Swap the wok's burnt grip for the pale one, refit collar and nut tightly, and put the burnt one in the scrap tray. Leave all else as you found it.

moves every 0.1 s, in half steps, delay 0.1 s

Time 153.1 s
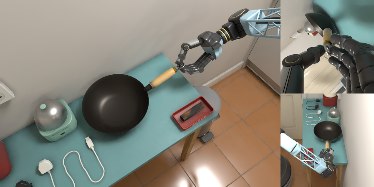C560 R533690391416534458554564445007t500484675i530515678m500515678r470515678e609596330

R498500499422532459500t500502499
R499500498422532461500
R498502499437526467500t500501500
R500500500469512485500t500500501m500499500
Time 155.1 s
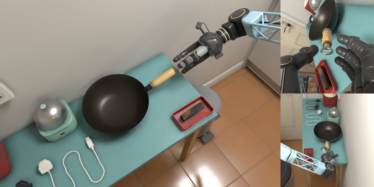C560 R532690391417535457493570571039t500467676i530530678m500530678r470531678e625610326

R500500500583466543500t500505500i500495500m500495500r500496500
R500500500585466543500t500508500r500492500e537552488
R502500501585464543500t500505500i500495500m500495500r500491500
R502500501585464543500t500505500i500495500m500494500r500496500
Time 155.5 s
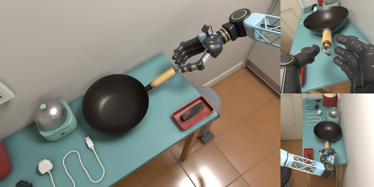C560 R533690391417535457458511590029t500473676i530526678m500526678r470524678e633620324

R500500500585464543500t500504500i500495500r500496500
R501500498585464543500t500504499i500498499m500498499r500499500e527562485
R500500500563474533500t500501500i500499500m500498500
R500500500530488517500t500502500i500499500m500498500
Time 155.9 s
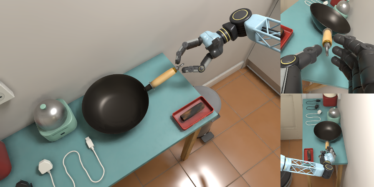C560 R533690391417535457445450566022t500476675i530522678m500522678r470522678e637631321

R498498499t500508497i500495499m500495499r500496499
Rt500501500i500499500m500499500r500499500
Rt500502500i500499500m500498500r500499500
R501500498497502497500t500498502i500500501r500500501
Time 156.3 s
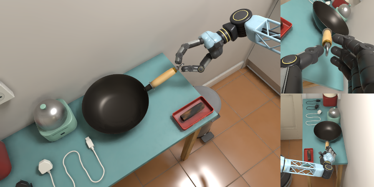C560 R533690391416534457445446564016t500479675i530520678m500519678r470520677e638632321

R501500496493504496500t500502501i500496500m500496500r500497500
R501500498493504496500t500503500i500496500m500496500r500496500
R502502501492502498500t500504500i500495500r500495500
R500500500492502498500t500505498i500498499m500498499r500498499
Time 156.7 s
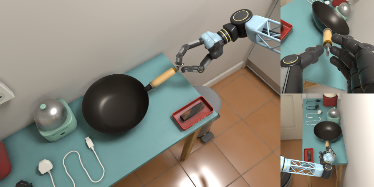C560 R533690391416535458445450567011t500481676i530517678m500516678r470517678e638630321

R500500500495502496500t500512495i500494498m500494498r500494498
R500498500486506492500t500499500i500501500m500501500r500501500
R500500500473512486500t500504499i500498500m500498500r500498500
R498500499451520475500t500495503i500502501m500502501r500502501
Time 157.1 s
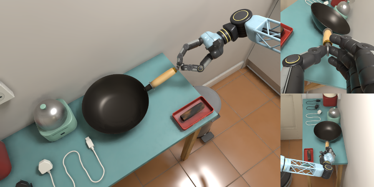C560 R533690391416535457446459573003t500487673i530514677m500513677r470514677e637629321

R499498498431528465500t500499501i500500501m500499500r500500501
R498498499419534458500t500505498i500497499m500497499r500497499
R500498500415536457500t500498501i500501501m500501501r500501501
R500498500415536457500i500501500r500500501
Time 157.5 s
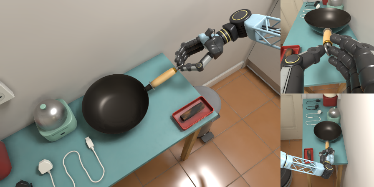C560 R532690391416535458463522590004t500486674i530513677m500513678r470513677e632617324

R500500500415536457500t500497502r500501501e469456512
R498500499415534457500t500498501m500501500
R498500499417534457500
R498500501419534458500
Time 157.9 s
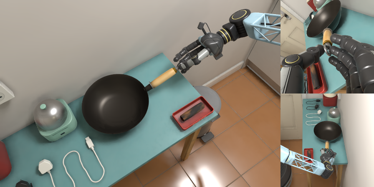C560 R533690391416535457500578563009t500482676i530515678m500515678r470515678e625608326

R498498499418534460500
R498500499418534460500
R498500499419534458500m500499500
R498500499419534458500t500501500e461474512
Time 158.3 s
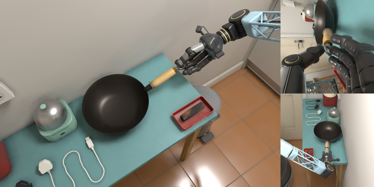C560 R532690391416534458532594513010t500482676i530515678m500516678r470515678e618602328

R498500499418532460500
R500500500418532460500m500498500
R498500501419534458500t500502500
R498502499421532458500m500497499
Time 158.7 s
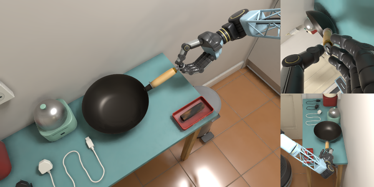C560 R532690391416534458554564445010t500482676i530515678m500516679r470515678e608595331

R498500499422532461500
R498502499422532461500t500502499
R499500498426530462500t500501499r500501500
R498500499455518476500t500497499i500504501m500502499r500504500
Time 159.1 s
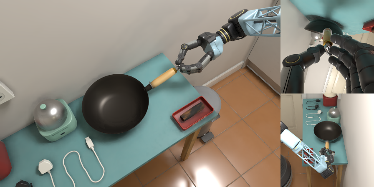C560 R532690391416534458547507412009t500483676i530515678m500516678r470515678e599592332

R501500498491504495500t500492499i500508501m500506499r500508500
R501500498522492511500t500487499i500511500m500511499r500511500e520506497
R501500498540484520500t500486500i500512500m500515500r500512500
R502500501558476529500i500509500m500511501r500509500
